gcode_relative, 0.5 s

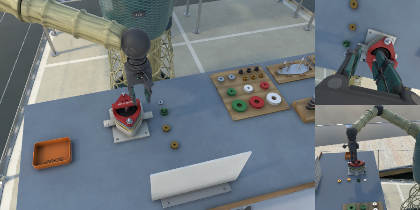R 700 -22 174, 0 0 -100, 14 -99 0, 36. Base. Camera 1305 -17 879, -62 6 -78, 10 100 0

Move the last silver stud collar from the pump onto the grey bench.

G91 G1 X49.3 Y-42.8 Z-13.1
